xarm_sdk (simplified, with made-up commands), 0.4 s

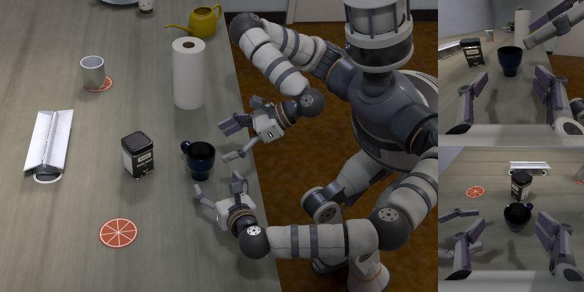R 485 -103 131, 72 -42 -55, -49 -87 2, 97. L 547 -35 74, -18 -96 -21, -98 18 0, 88. Camera 1046 752 1010, -40 -64 -66, -86 51 3
right.set_servo_cartesian([484.9, -102.9, 130.6, 177.6, -56.3, -27.3])
right.set_gripper_position(685)
left.set_servo_cartesian([547.2, -35.5, 73.6, -179.5, -78.1, -101.1])
left.set_gripper_position(621)

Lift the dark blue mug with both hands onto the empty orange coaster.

right.set_servo_cartesian([471.7, -106.2, 113.1, 180.4, -56.0, -36.3])
left.set_servo_cartesian([546.2, -51.5, 63.1, -179.3, -78.0, -100.9])
